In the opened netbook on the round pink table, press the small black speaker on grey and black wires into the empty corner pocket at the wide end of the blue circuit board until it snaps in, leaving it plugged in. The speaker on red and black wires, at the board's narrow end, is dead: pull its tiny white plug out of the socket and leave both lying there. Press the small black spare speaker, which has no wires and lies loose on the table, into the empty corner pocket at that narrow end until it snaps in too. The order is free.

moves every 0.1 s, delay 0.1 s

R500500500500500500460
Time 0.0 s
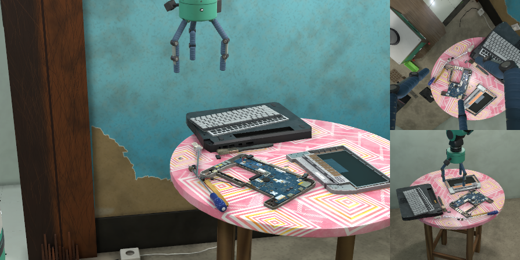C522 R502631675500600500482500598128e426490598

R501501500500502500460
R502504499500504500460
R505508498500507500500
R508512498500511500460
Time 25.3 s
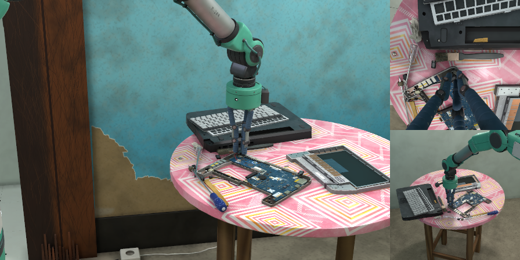C522 R536696686500600501546500589016e460545618

R508506493
R504507497499500499500
R502505499
hold
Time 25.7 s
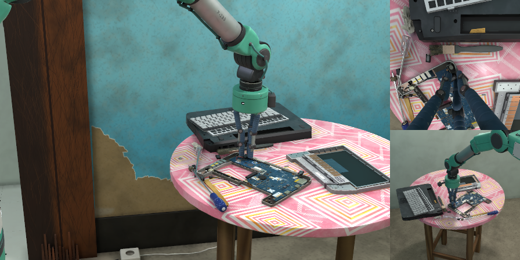C522 R539698683499600500546500589016e462547617

R500500500
hold
hold
R500500500500500500510
R500500500500500500507
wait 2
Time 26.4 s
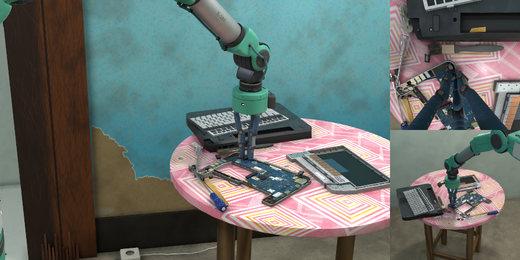C522 R540699683500600500546500589016e462547617

hold
hold
R500498500
R500496500
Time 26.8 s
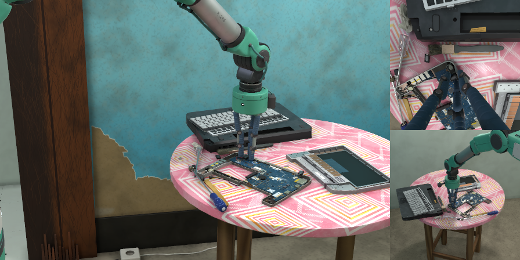C522 R540699683500600500546500589023e462547617

R497493500500501500500
R493489499500503500500
R484487499500508500500
R474486500500513500500
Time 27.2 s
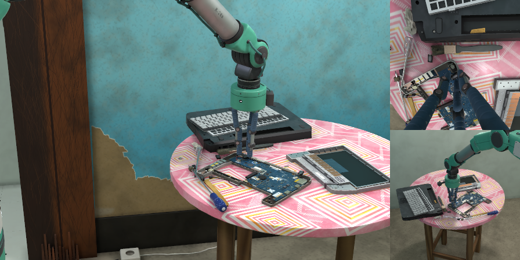C522 R538696683500600500548500588023e461545617

R465488499500517500500
R462490499500519501500
R466493498500517501500
R476496500500512501500
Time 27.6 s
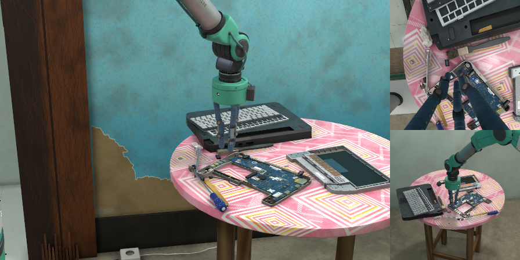C522 R523691682500600501569500572023e454534616

R486498499499507501500
hold
R499500500500501500500
hold
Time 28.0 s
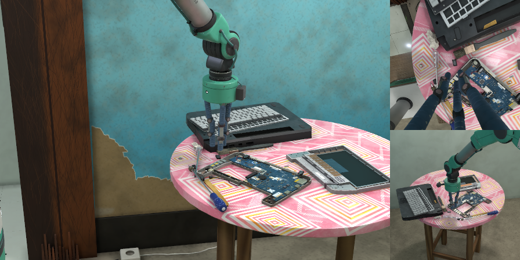C522 R518690682500600500576500566023e450530616

hold
hold
hold
hold
R500504503500503500497
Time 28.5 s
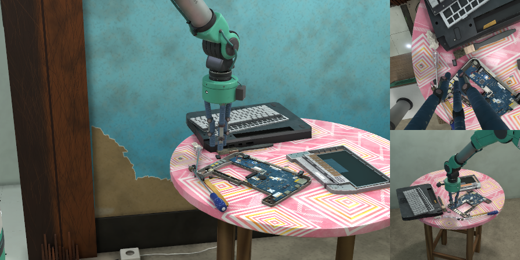C522 R518690682500600500576500565023e450530616

R500510506500506501500
R500517510500509501500
R500521511500511500500
R500519509500509499500
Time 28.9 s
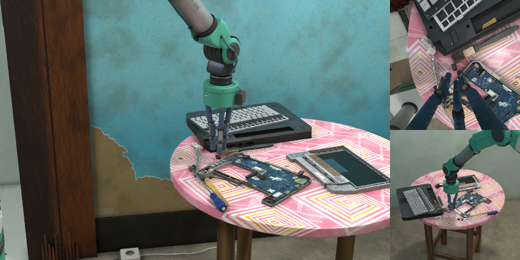C522 R518695685499600500582501557020e451534618

R500516505500505499500
R500509502
R500504500
R501501500500494500500
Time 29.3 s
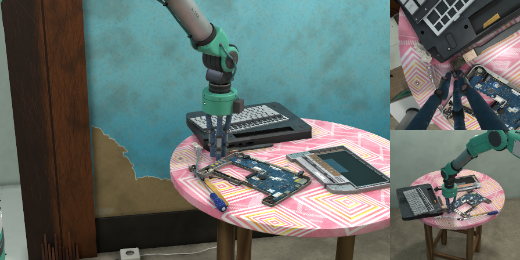C522 R518701687500600500586500552020e452539621

R501500500500487500500
R500500501500487500500
R500500500500491500500
hold
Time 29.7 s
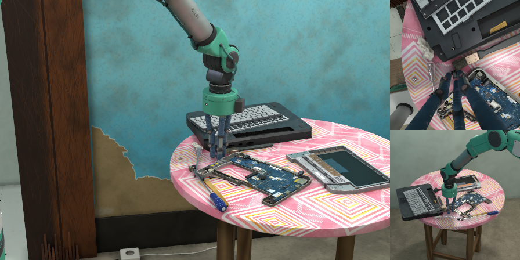C522 R518701687500600500577500564020e452540621

hold
hold
R500499500500500500491
hold
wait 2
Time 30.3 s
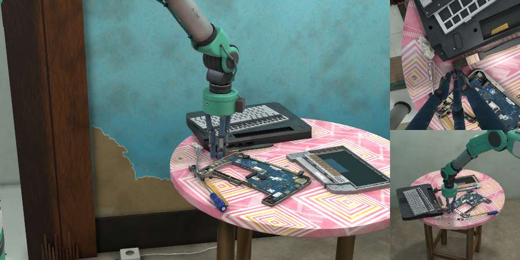C522 R519701687500600499576500565020e452540621

hold
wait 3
R500498500
R500495500501498500500
R501492500501493500500
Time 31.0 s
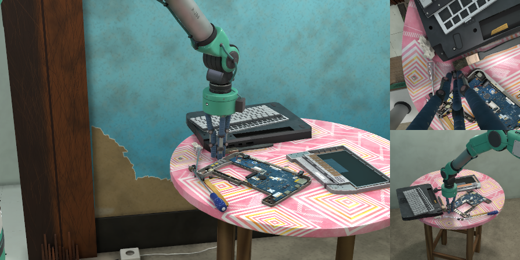C522 R519701687500600500576500565016e452540621

R502490500500487500500
R503490500500478500500
R504491500500471500500
R504493500500467500500
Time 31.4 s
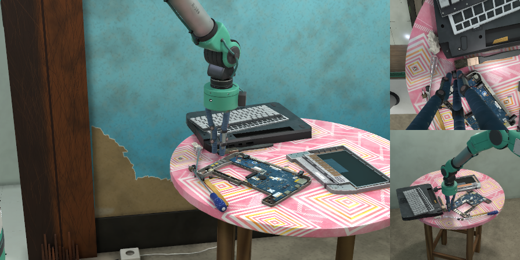C522 R520697687500600500557500582016e452537620

R505495500500466501500
R505498500500466500500
R505499500500466500500
R505499501500465500500
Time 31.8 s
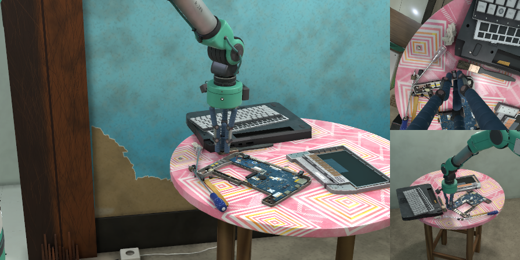C522 R522696687500600500510500599016e453537620

R506499500500465500500
R505500500500465500500
R504500500500465500500
R505499500500465500500
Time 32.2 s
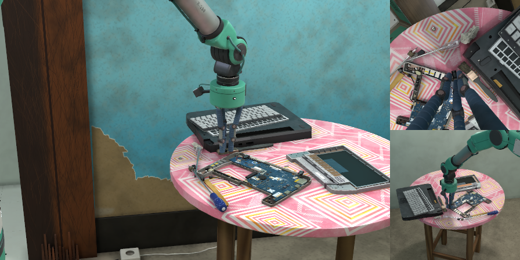C522 R524695687500600500460500591016e454538620

R505500499500466500500
R505500500500466500500
R505500500500465500500
R505499500500465500500
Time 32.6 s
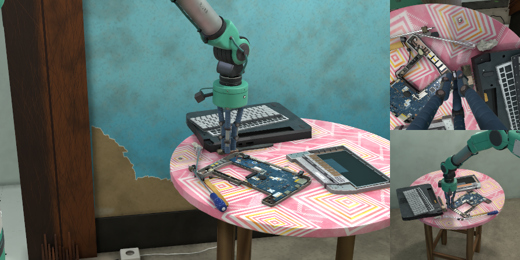C522 R526696687500600500420500560016e455540620

R505499500500465500500
R505499500500465500500
R505500500500465500500
R505500500501465500500
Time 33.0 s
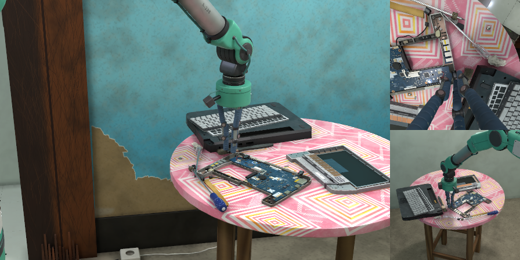C522 R528695687500600499401500512016e456541620

R505500500500465500500
R505500500500465500500
R504499501500465500500
R505499501500466500500
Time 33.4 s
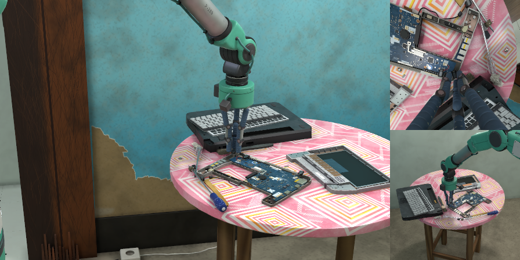C522 R530696688499600500408499461016e457542620

R505499500500466500500
R505501500500465500500
R504502500501465500500
R504504500500466500500
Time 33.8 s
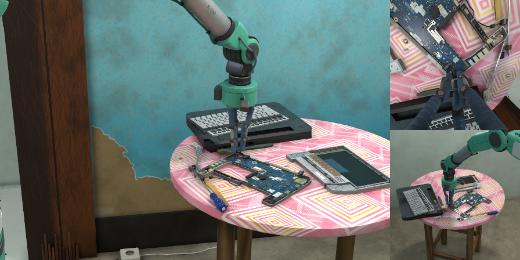C522 R532696688499600500439499421016e458543620

R504505500500469499500
R503504500500477499500
R502503500500485500500
R502501500500493500500
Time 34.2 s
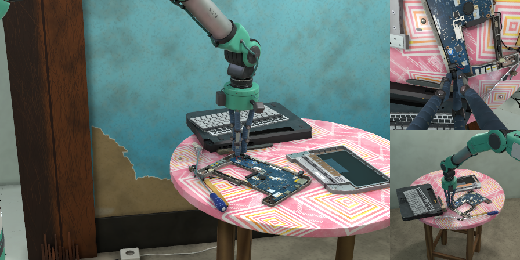C522 R534698688500600500474500403016e459545620

hold
hold
R499500500500500500500
hold
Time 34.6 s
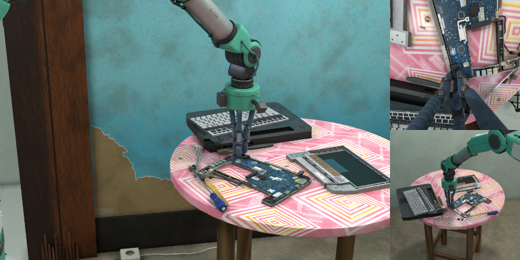C522 R534698688500600500478500402016e459546620

R500501500
R501502500501499500500
R500503499
R500502499
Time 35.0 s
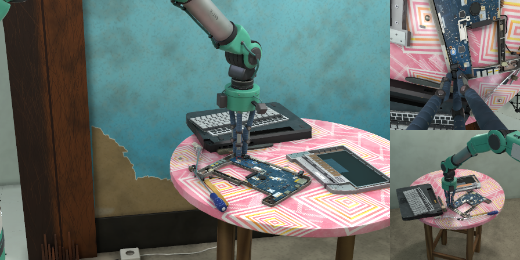C522 R534699688500600500479500402016e459546620

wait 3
R500500500500500500510
R500500500500500500505
hold
hold
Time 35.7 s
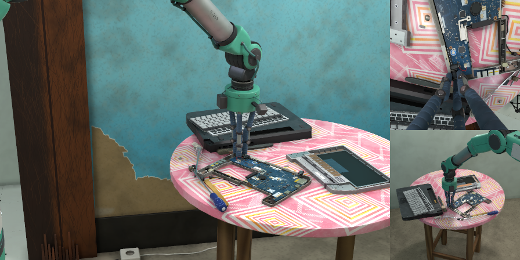C522 R534699688500600500479500402016e459547620

hold
hold
R499500499500500501500
R498497499499500502500
R495496497499500504500
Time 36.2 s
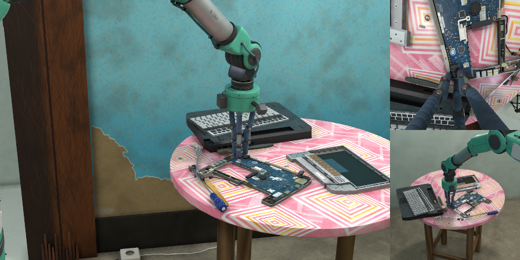C522 R534699688500600500479500402021e459547620

R489495495498500508500
R488498493497500510500
R491501495498500508500
R495504497499500504500
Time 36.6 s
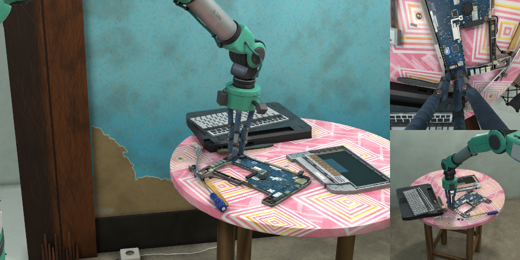C522 R530698686490599497479495402021e461548620

R498505499
R499508500
R498508499
R498508499
